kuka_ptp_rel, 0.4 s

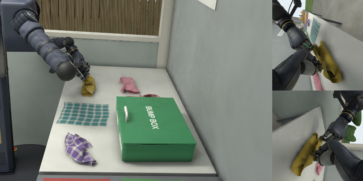R joints 49 45 -98 134 -5 -58 15, 377 -49 85, 63 -9 -77, 16 99 1, 0, tips 15 41 124, 22 52 126, 4 50 125, -13 47 121, -27 49 109. L joints 2 35 -35 130 39 -55 -65, 395 64 85, 64 -10 -77, 15 99 0, 0, tips 13 -39 125, 20 -51 126, 3 -48 125, -13 -47 121, -28 -49 109. Torso joints 748. Base. Camera 187 -1924 832, 25 89 -39, 97 -23 8

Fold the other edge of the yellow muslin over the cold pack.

R: PTP_REL {A1 -10.72, A2 -2.47, A3 -2.98, A4 -5.24, A5 -21.40, A6 -1.59, A7 2.42}
L: PTP_REL {A1 -10.45, A2 2.25, A3 -1.58, A4 -3.12, A5 -7.60, A6 18.04, A7 -6.65}
